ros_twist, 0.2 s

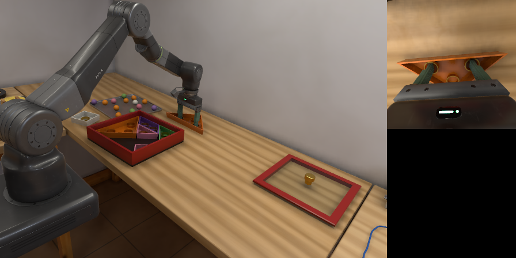R 720 77 18, 0 0 -100, -1 100 0, 90. Base. Camera -121 -704 538, 67 59 -44, 69 -72 9

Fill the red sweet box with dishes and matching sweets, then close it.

twist: {linear: {x: 0.000, y: 0.002, z: 0.001}, angular: {x: 0.00, y: 0.02, z: 0.00}}
gripper: {position: 0.075}
cmd_vel: {linear: {x: 0.000, y: 0.000}, angular: {z: 0.00}}
